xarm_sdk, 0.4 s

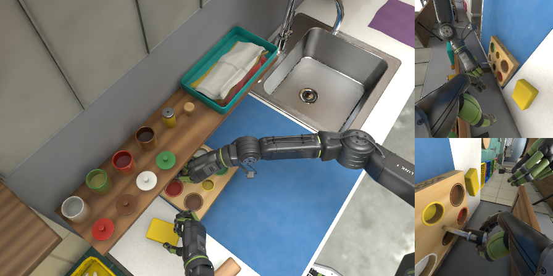R 730 10 120, 84 3 -55, -4 100 0, 28, tips 15 26 124, 23 70 125, 6 68 125, -10 43 56, -22 42 51. L 610 188 166, 77 18 -61, -22 97 0, 65, tips 15 -7 125, 24 -86 126, 7 -86 125, -10 -40 66, -21 -39 59. Base. Camera 427 283 1038, 29 -38 -88, -79 -61 0
right.set_servo_cartesian([729.9, 10.4, 119.9, 179.9, 56.8, -177.9])
right.set_gripper_position(246)
right.move_thumb(15.0, 25.9, 123.9)
right.move_index(23.3, 69.6, 125.4)
right.move_middle(6.5, 67.7, 125.0)
right.move_ring(-10.0, 43.1, 55.8)
right.move_little(-21.9, 41.9, 50.5)
left.set_servo_cartesian([610.1, 187.5, 165.7, 179.7, 52.2, -167.4])
left.set_gripper_position(571)
left.move_thumb(15.0, -6.9, 124.8)
left.move_index(23.6, -86.5, 125.9)
left.move_middle(6.6, -86.4, 125.5)
left.move_ring(-9.8, -40.2, 65.9)
left.move_little(-21.4, -39.1, 59.5)
base.move(0.0, 0.0, 0.0)

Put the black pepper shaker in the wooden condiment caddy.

right.set_servo_cartesian([734.6, 3.5, 108.5, 180.3, 55.7, -177.5])
right.set_gripper_position(116)
right.move_thumb(16.2, 37.5, 120.8)
right.move_index(22.7, 62.4, 123.1)
right.move_middle(6.3, 61.4, 123.0)
right.move_ring(-10.1, 43.3, 55.7)
right.move_little(-21.5, 42.0, 50.4)
left.set_servo_cartesian([610.0, 187.4, 165.7, 179.7, 52.3, -167.4])
left.set_gripper_position(572)
left.move_thumb(15.2, -6.9, 124.9)
left.move_index(23.7, -86.4, 125.9)
left.move_middle(6.6, -86.9, 125.5)
left.move_ring(-9.8, -40.0, 65.8)
left.move_little(-21.2, -39.1, 59.5)
base.move(0.1, -0.2, 0.0)
